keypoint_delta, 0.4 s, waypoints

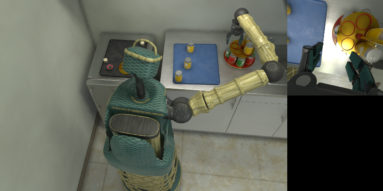R 537 1364 1328, 1 100 -1, 98 -1 -20, 72. Base. Camera 1602, -6 83 55, 100 8 0

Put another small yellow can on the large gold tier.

R375547564499499500500500500 B500500500
